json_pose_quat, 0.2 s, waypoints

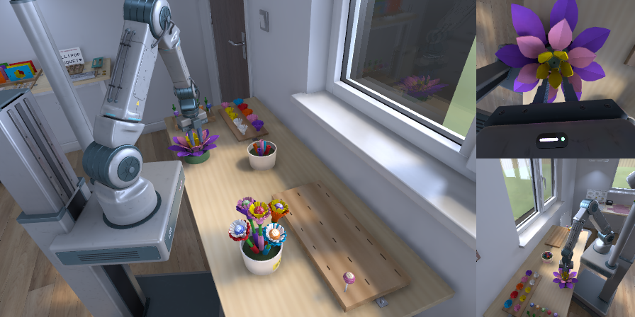R 194 413 71, 1 0 -100, 82 57 1, 27. Base. Camera 410 -601 704, -4 81 -59, 100 -1 -9
{"arm": {"position": [0.194, 0.413, 0.071], "rotation": [0.004, 0.465, 0.885, 0.002], "gripper": 0.027}, "base": [0.000, 0.000, 0.000]}

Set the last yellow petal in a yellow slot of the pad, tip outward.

{"arm": {"position": [0.194, 0.414, 0.064], "rotation": [0.008, 0.465, 0.885, -0.002]}}
